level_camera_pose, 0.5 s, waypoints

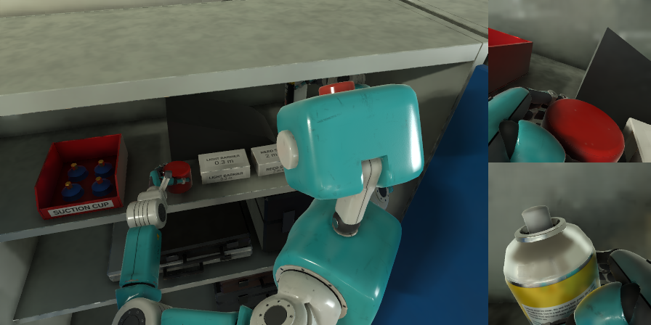R 149 433 872, -89 44 11, 11 -3 99, 61, tips 10 -2 83, 13 70 81, 2 68 83, -9 68 81, -19 63 71. L -168 506 557, 59 34 74, 77 5 -64, 61, tips 11 7 81, 14 -66 83, 3 -62 83, -8 -62 81, -18 -59 72. Camera 2080, -1 65 76, 100 1 0
R537608468411544511511497599061t500500500i500500500m500500500r500500500l500500500 L458627389559534574577505436061t500500500i500500500m500500500r500500500l500500500

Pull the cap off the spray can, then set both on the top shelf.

R537608468411544511511497599046t501541494i501486503m501480499r501492501l500498501 L458626389559534574577505436046t497463497i500520502m500518498r501507500l501503501
